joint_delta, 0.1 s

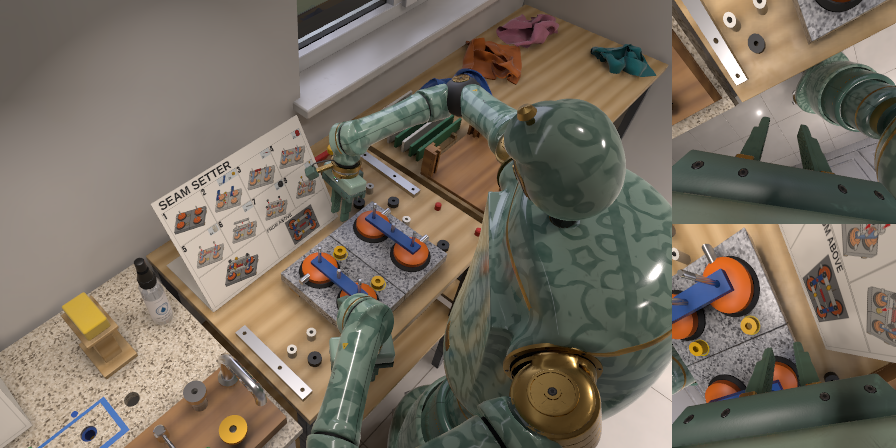R joints 50 67 -58 111 105 -93 22, 416 -321 121, 5 18 -98, 70 -71 -10, 27. L joints 74 34 -89 130 106 -113 58, 313 99 140, 0 0 -100, -96 -27 0, 40. Torso joints 367. Base. Camera 302 548 1123, 9 -63 -77, -99 -16 2

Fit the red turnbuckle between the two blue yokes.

R502539505458512529660500 B500500500
